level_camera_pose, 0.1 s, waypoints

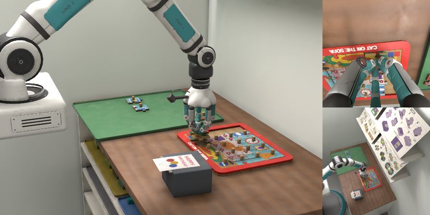R 123 605 1446, -1 100 0, 62 1 78, 7, tips 0 -9 145, 9 -3 146, 9 8 147, -10 9 147, -9 -4 146. Base. Camera 1423, 0 34 94, 100 0 0
R531651612499600500562501578007t500500500i500500500m500500500r500500500l500500500 B500500500

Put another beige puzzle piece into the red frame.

R533653611500600500557501582005t500514491i478508483m480484483r521482481l522510484 B500499500
